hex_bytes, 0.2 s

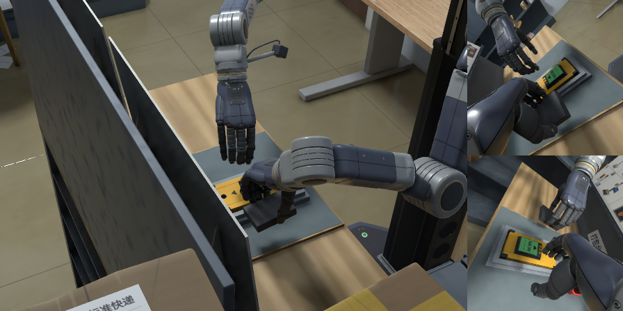R 31 917 1060, -1 100 -1, 15 -1 -99, 62, tips 15 8 124, 21 85 126, 4 86 125, -12 86 121, -28 88 109. L 87 922 897, -6 100 -2, 44 0 -90, 51, tips 14 -14 124, 21 -80 126, 4 -80 125, -12 -76 122, -28 -75 109. Base. Camera 1020, 1 66 75, 100 -1 0

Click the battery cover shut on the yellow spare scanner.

6E26247BC81A7FFB0F59A8008008008008008008008008008008008008008008008C65D180A82575B8259FE800800800800800800800800800800800800800800800800800800
